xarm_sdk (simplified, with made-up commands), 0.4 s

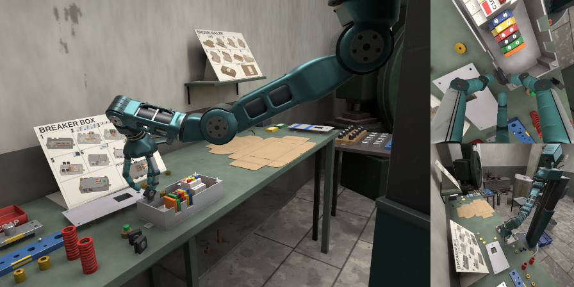R 468 401 95, -7 -3 -100, -81 58 4, 35, tips 0 -26 153, 22 13 152, -22 13 153. Base. Camera -351 553 433, 87 -42 -27, -44 -89 -6
arm.set_servo_cartesian([467.6, 400.5, 94.8, 177.4, -3.7, -125.2])
arm.set_gripper_position(201)
arm.move_thumb(0.0, -25.7, 152.6)
arm.move_index(22.2, 12.8, 152.4)
arm.move_middle(-22.4, 12.9, 152.7)
base.move(0.0, 0.0, 0.0)

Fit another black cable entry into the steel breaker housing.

arm.set_servo_cartesian([396.6, 443.4, 111.1, 178.5, -2.4, -104.3])
arm.set_gripper_position(206)
arm.move_thumb(0.0, -26.3, 152.6)
arm.move_index(22.9, 13.5, 152.4)
arm.move_middle(-23.1, 13.2, 152.7)
